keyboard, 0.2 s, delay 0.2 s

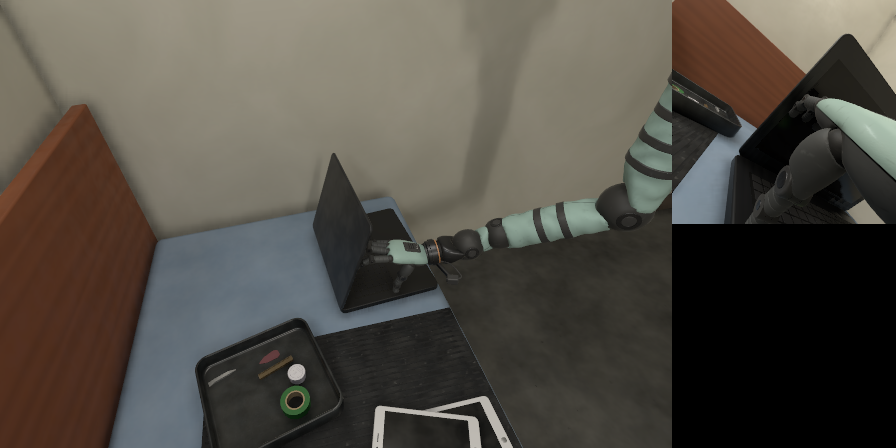R 32 755 670, -71 71 -5, -70 -71 -5, 96, tips 20 -21 119, 28 123 109, 5 129 106, -18 128 107, -43 118 90. Base. Camera 828, -6 65 76, 100 9 0

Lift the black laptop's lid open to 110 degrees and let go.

> thumb -2 0 0 index 0 2 -1 middle 0 0 1
